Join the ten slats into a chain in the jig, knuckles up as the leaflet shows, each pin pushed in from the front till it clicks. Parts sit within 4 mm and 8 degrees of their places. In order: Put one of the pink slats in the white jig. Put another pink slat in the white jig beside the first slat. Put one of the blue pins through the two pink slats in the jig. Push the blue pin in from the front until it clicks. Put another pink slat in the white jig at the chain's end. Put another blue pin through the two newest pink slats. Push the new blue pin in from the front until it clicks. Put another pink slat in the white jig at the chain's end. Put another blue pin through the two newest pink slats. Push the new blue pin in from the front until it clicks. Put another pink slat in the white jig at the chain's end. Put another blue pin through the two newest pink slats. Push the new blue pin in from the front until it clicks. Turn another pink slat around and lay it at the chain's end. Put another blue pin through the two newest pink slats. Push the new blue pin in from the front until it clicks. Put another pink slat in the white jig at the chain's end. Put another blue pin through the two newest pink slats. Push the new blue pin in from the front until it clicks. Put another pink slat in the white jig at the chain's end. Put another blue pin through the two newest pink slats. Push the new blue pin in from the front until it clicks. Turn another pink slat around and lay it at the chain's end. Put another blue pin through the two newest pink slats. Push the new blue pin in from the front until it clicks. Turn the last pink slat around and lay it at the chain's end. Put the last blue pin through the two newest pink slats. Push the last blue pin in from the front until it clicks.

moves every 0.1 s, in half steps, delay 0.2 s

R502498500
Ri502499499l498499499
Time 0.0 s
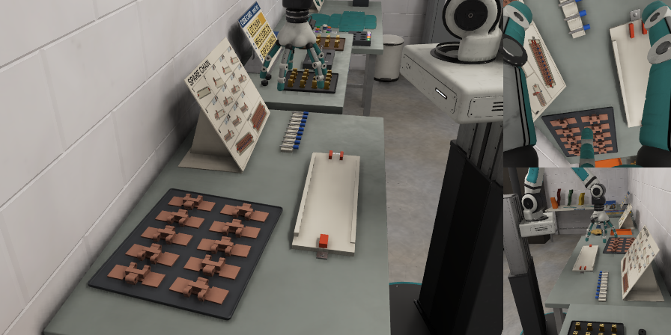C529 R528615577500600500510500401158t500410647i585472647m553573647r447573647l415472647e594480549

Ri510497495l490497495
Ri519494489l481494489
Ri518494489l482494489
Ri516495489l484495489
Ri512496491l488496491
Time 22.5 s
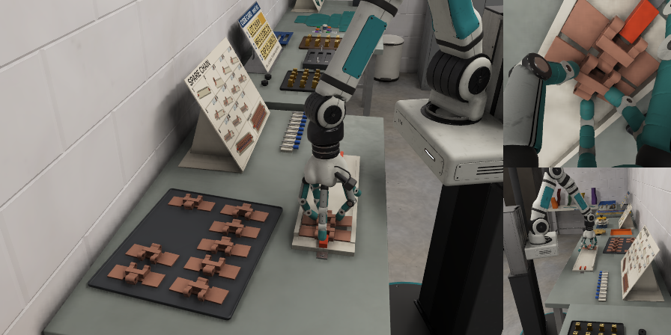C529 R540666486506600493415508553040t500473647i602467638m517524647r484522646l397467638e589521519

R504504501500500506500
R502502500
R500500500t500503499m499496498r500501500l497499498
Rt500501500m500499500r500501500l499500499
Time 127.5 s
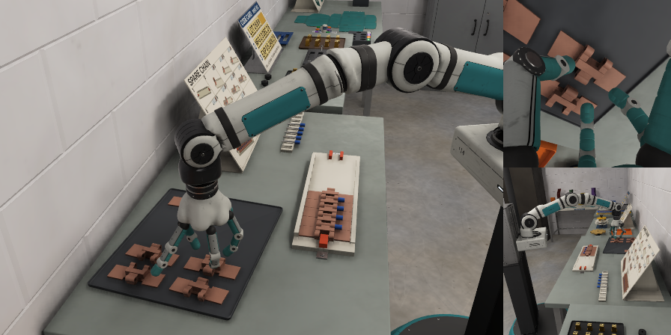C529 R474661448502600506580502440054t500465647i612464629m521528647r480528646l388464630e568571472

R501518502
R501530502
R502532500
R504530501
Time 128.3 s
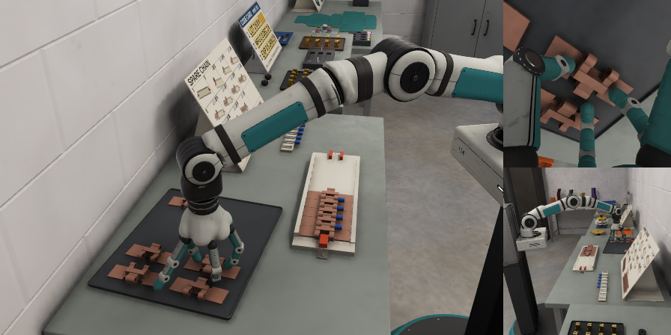C529 R474670447502600506580502441054t500465647i612464629m521528646r480528646l388464630e566575472

Rt500502500m499499500r501499500l499499499
Rt500505500m497496500r503496500
Rt500505500
Rt500505500m497496500r503496500l499500499
Rm497496500r502496500
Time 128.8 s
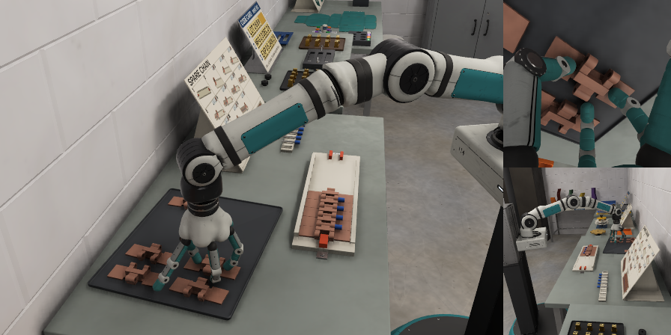C529 R474670447502600506580502441050t500468647i612464629m520527646r481527646l388463630e566576472

Rt500503499i499500501m499498499r501498499l501500500
Rt500503498i495501504m499498499r501499499l502501502
Rt500505498i494502505m498497499r502498499l503501502
Rt500504499i494502505l502501501
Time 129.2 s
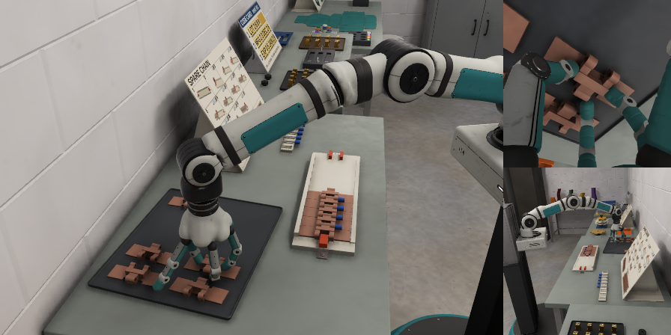C529 R474670447502600506580502441042t500471647i612464630m517524647r483523646l389464631e566576472

Ri495502504l501500501
Ri495502504l499500499
R501496502r500499500
R501484502
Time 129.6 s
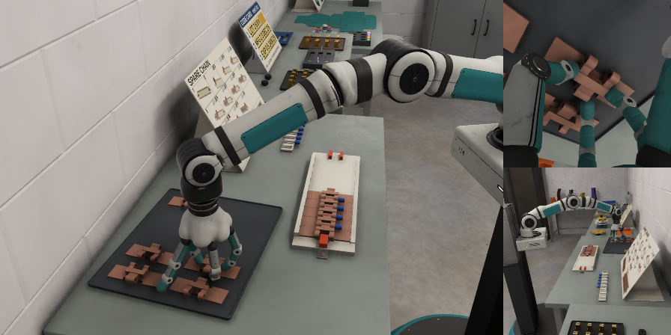C529 R474670447502600506580502441040t500472647i606466635m517524647r484522646l395466636e566576472

R503468503l502501501
R505454503500502502500m498496498r501498499l504501503
R508450508500506502500
R520462520498520500500
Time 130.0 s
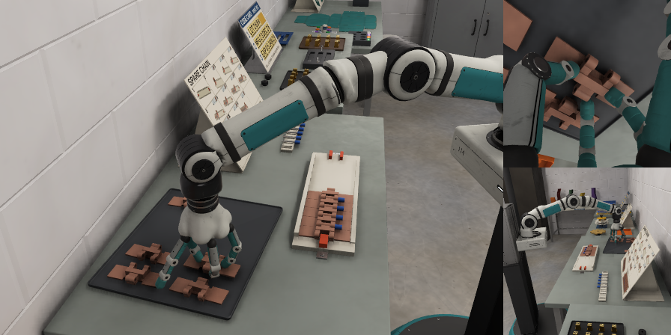C529 R474667448502600506580502441041t500472647i602467638m517525647r484522646l394466635e567574472

R531480533498536500500
R547492551498554500500
R560496565498568500500
R572496574498580500500
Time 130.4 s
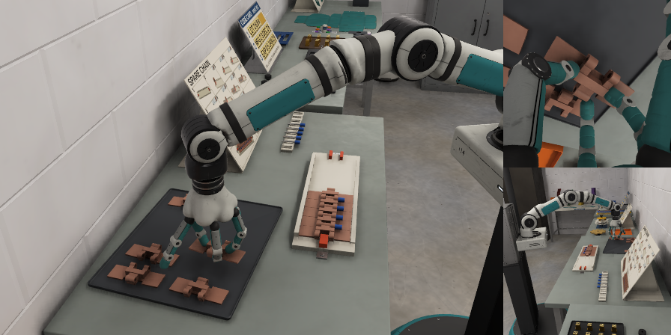C529 R478660451502600505571502429040t500472647i602467638m517524646r484522646l397467638e570564474

R577496580499588498500
R580498582499592498500
R580500582501592496500m499496499r501499500l501500500
R580498582501592494500
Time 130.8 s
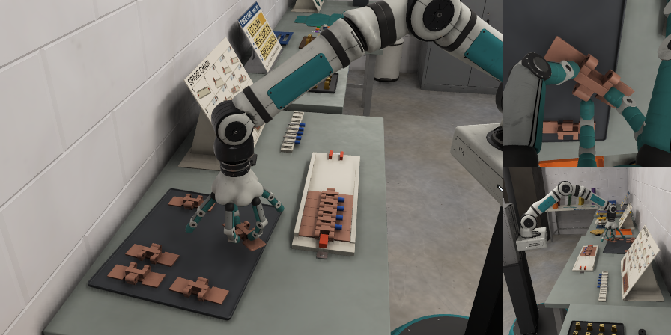C529 R494660468504600501513501401040t500472647i602467638m517524646r484522646l398467638e580545485

R578498582501592494500
R578498582501594494500
R580498582502594492500
R580498582502592490500
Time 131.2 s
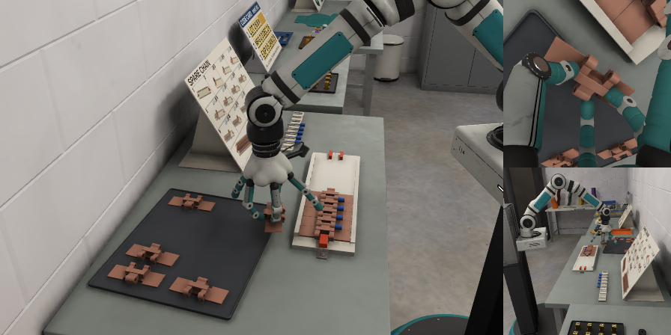C529 R509660483506600498454501411040t500472647i602467638m517524647r484522646l399467638e587537491

R578500582502590490500
R578500582504592491500
R578500582505590489500
R573498577505584489500
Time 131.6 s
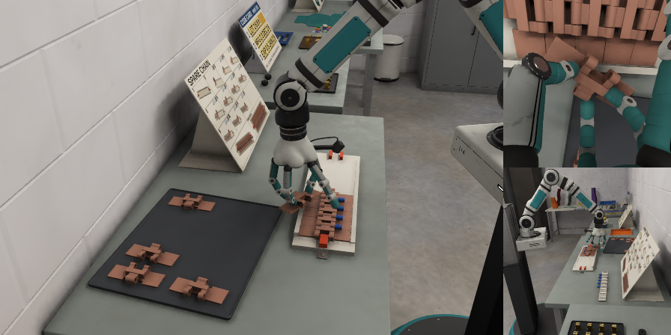C529 R526660500509599494408506461040t500472647i602467638m517524647r484522646l399467638e595529499

R565498568505576489500
R553498553504560491500
R540500539504544493500
R528500526503530495500
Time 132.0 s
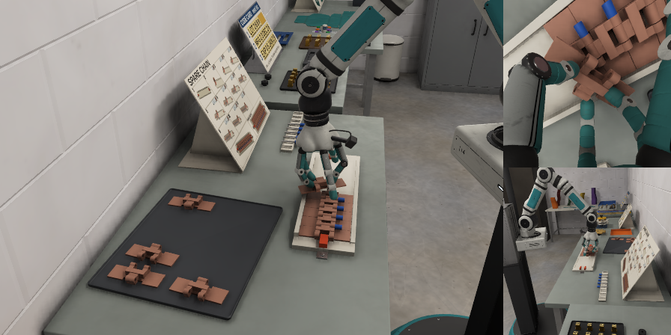C529 R541660516512599490404514523040t500472647i602467638m517524647r484522646l399467638e603525506

R518498517503520497500
R512498511503512497500
R508498508500506498500
hold
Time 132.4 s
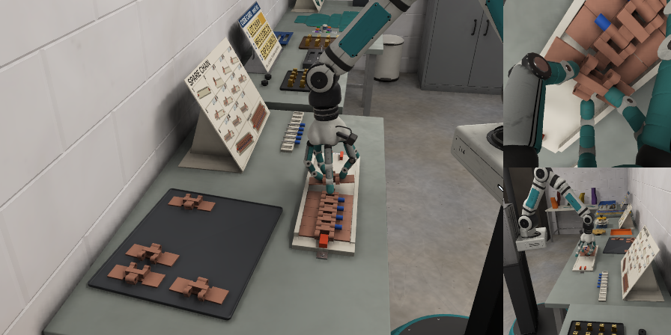C529 R548660522513599489413516547040t500472647i602467638m517524647r484522646l399467638e606524509

R504498501500500500500
hold
hold
R500504500503500497500
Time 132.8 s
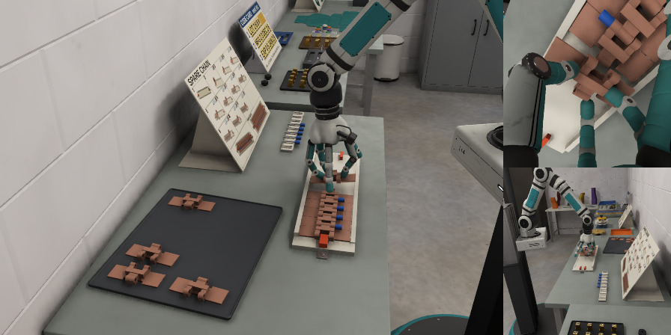C529 R548660523513598489415517550040t500472647i602467638m517524647r484522646l399467638e606524509

R500510500505500495500
R500514498505500495500
R502512500
R500506502500500500500
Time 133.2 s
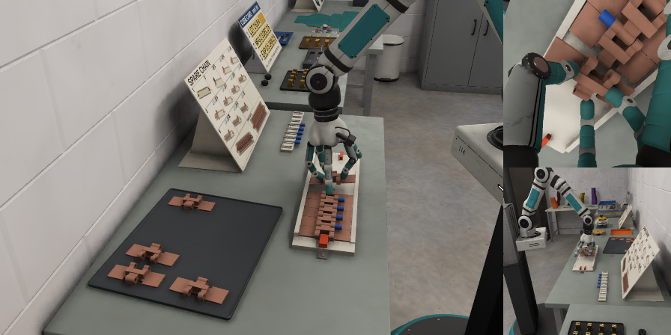C529 R548661523515598491415518550040t500472647i602467638m517524647r484522646l399467638e604525509

R498502501
R498502501
R502504500
hold
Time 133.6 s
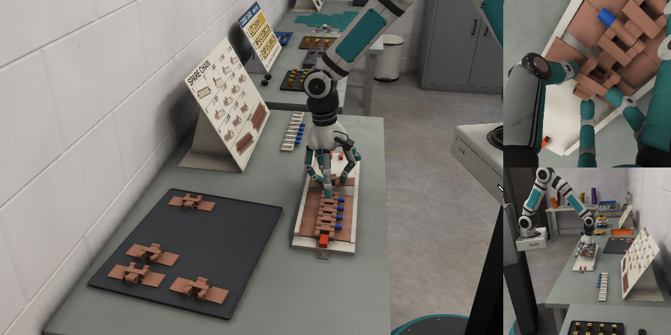C529 R548663523516598492415518550040t500472647i602467638m517524647r484522646l399467638e603526509

R506500500
R504504499501500504500
R504508501502500509500
R506508501502500515500
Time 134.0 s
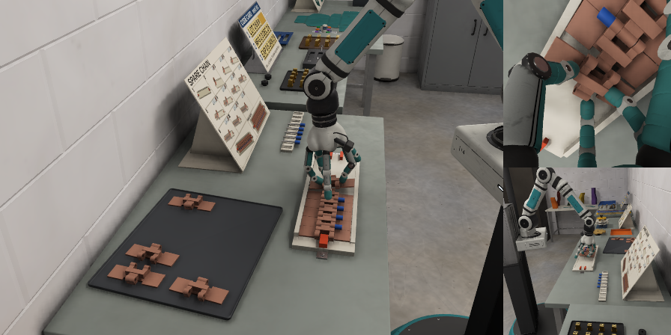C529 R548664523516598492415518550040t500472647i602467638m517524647r484522646l399467638e602526509

R506506500504500517500
R506504500504500517500
R504506499502500515500
R502506500501500511500
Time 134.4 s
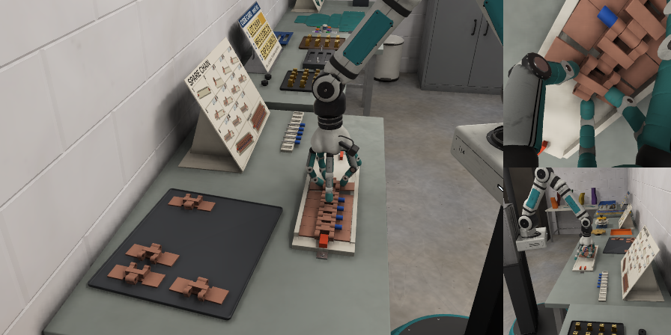C529 R548666523507600494414509550040t500472647i602467638m517524647r484522646l399467638e605524509

R502506500
R502504499500500502500
R503500497t500502499m499497499
Rt500501500m500499500r500499500
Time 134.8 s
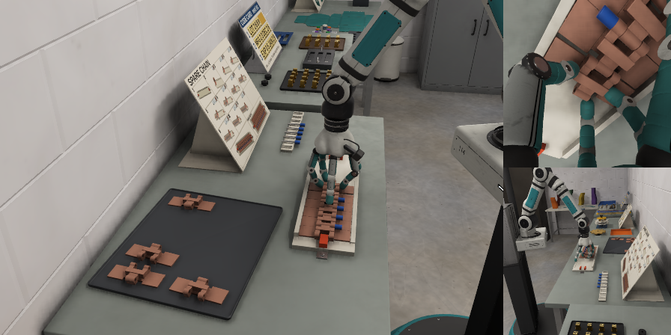C529 R548668523499600495414502550040t500472647i602467638m517524647r484522646l399467638e607523508

Rt500499500m501500500r500501500
Rm501501500
Rt500499500r499501500
Rt500499500m501501500r499501500
Rt500497500m502503500r498503500
Rt500497500r498503500
hold
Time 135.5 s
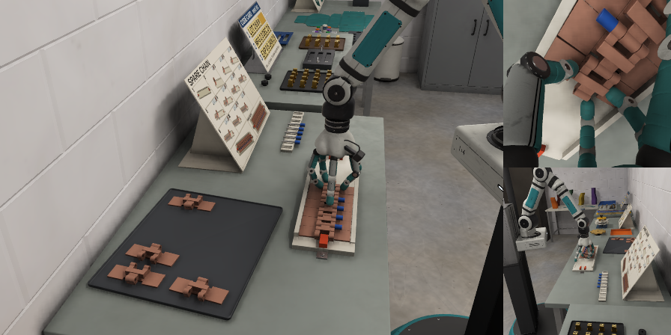C529 R549668523499600495414502550043t500471647i602467638m518526647r484523646l399467638e607523508

hold
hold
hold
R502486500
R502472500
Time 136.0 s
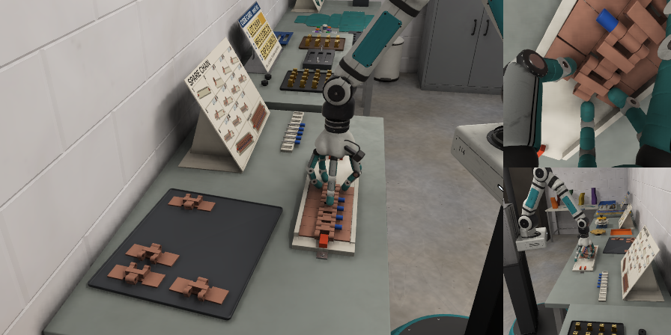C529 R549668522499600495414502550050t500468647i602467638m520528647r482526646l399467638e607523508

R502464507500504500500t500499500i505498496m500499500r499500500l495499497
R502466517500508500500t500503500i511496491m499498500r500498500l489497491
R498478539500518500500t500506500m497495500r503496500l490497492
R497490561500528502500t500510500i506498495m495493500r505493500
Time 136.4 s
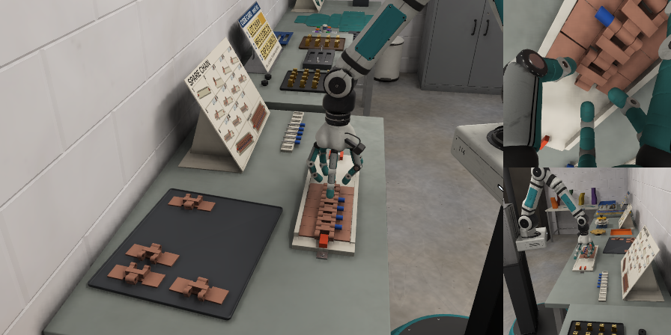C529 R549662523499600495415502552050t500467647i604466636m520528647r481526647l396466636e610521507

R495500585500538502500t500511500m494491500r506492500
R494502604500548502500t500506500m493491500r507491500
R495504616498554500500t500506500m496495500r503496500
R495504623498556500500m496495499r503496499
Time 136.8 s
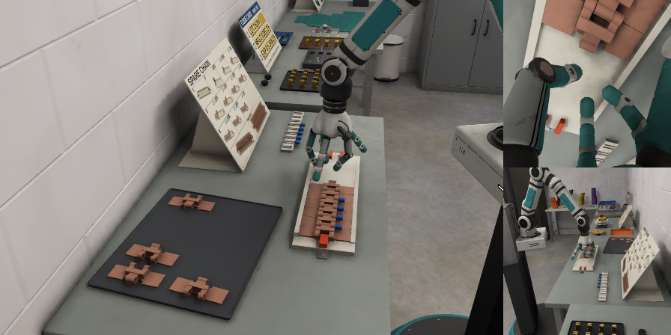C529 R547661538497600495429501570031t500479647i613463629m515520647r486519647l388464629e611522512

R493504622498556501500t500504498m498497498l501500501
R493504622498556501500t500504497i497501503m498497498r502497498l504501504
R493504622498556501500t500500499i500501500m499499500r501499500l499500500
R493504622498558501500t500499501i501500499
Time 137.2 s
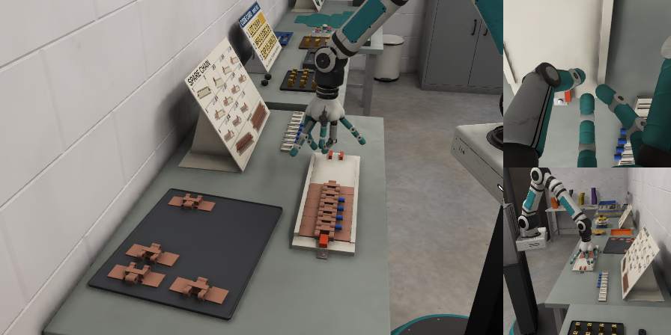C529 R546662564494600494464504593018t500484646i613463629m511514646r490514646l388463630e608527524

R494504620498558501500
R494504620498556501500
R494504618496554501500l498499498
R495502614496552501500
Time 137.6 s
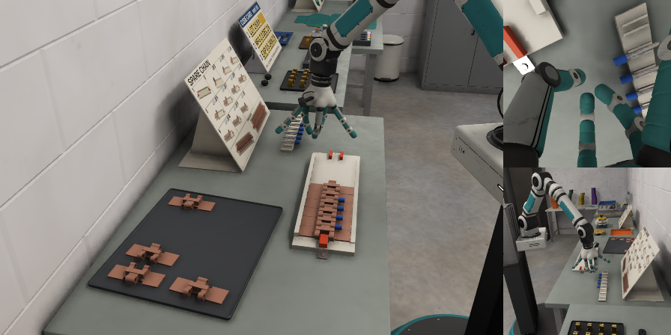C529 R544663590491599494506507600018t500484646i611464631m510514646r490514646l389464631e605535537

R496502598498546501500
R496500580498538501500l500500499
R499500553498526501500
R500498533500516500500
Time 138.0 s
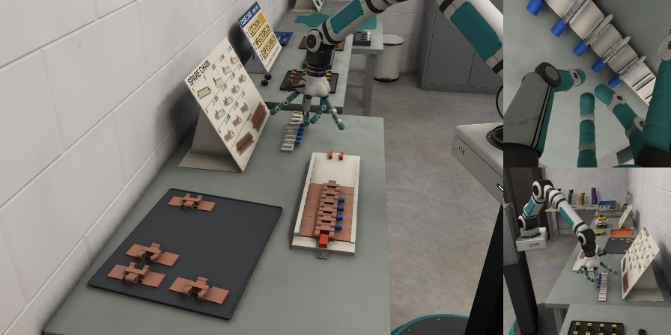C529 R542664613489599494541510591018t500484646i611464631m510514646r490514646l387463629e604546549

R500498515502508500500
Rl500500501
hold
Rl500500501
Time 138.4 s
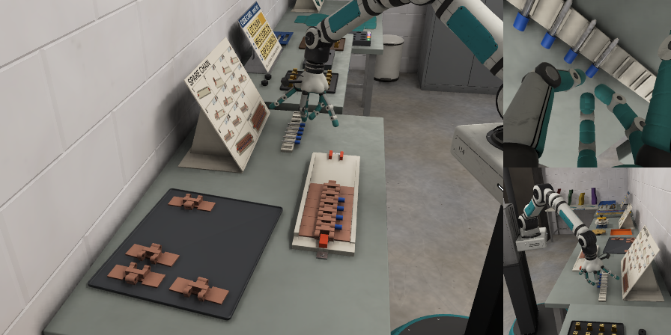C529 R542664620488599494551511586018t500484646i611464631m510514646r490514646l388463629e603551554

hold
hold
Rl499500499
R501496494
hold
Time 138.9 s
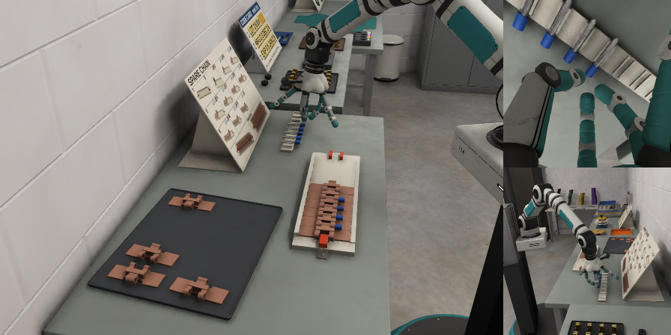C529 R542664620488599495550511586018t500484646i611464631m510514646r490514646l388464630e603550554

Rl498499498
R502498499
hold
R500502500
R496510499502500499500
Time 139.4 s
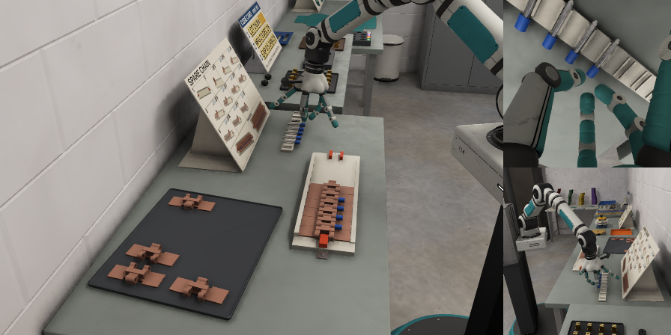C529 R542664620488599495550511586018t500484646i611464631m510514646r490514646l388464630e603550553

R494518500504498499500
R494524500
R496524499
R500518500502500500500
